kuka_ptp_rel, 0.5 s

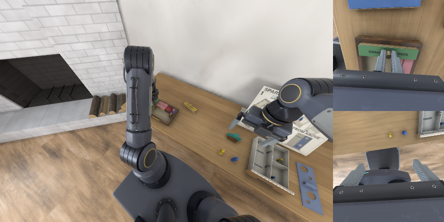R joints -38 9 -6 101 -16 81 36, 356 -104 334, 0 0 -100, 0 -100 0, 110. L joints 11 37 -34 96 6 39 54, 412 458 58, 0 0 -100, 100 7 0, 11. Torso joints 444. Camera 31 44 737, 46 34 -82, 59 -80 0

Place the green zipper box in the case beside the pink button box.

L: PTP_REL {A1 0.70, A2 1.03, A3 0.48, A4 -0.08, A5 0.45, A6 -1.01, A7 -0.31}
L: GRIP(0.4)
